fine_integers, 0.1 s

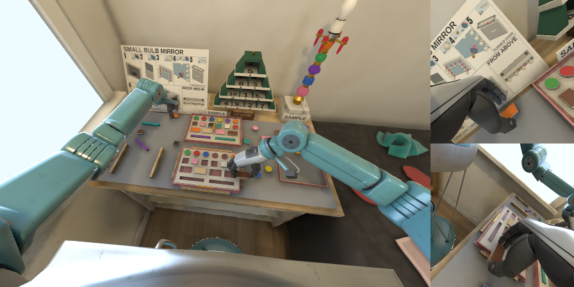R 388 -76 825, -8 -2 -100, 6 100 -3, 41, tips 16 17 124, 21 73 125, 4 73 125. L 697 247 821, 2 0 -100, -100 -2 -2, 44, tips 15 -17 125, 21 -76 126, 4 -76 125. Base. Head 4 54. Camera 150 5 1330, 59 4 -81, 7 -100 0
38778,-7647,82549,-995,-30616,381,4110,1559,1700,12412,2070,7314,12538,377,7307,12518,69747,24706,82065,-22329,21964,-233,4398,1490,-1717,12466,2098,-7624,12577,420,-7606,12521,0,0,0,715,9425

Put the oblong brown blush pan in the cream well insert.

39568,-4105,81935,-805,-30576,397,2661,1631,3092,12164,2121,6474,12324,402,6699,12353,70344,25319,81908,-22506,21619,-244,4406,1494,-1658,12466,2145,-7661,12572,426,-7553,12589,-12,2,-2,737,9405
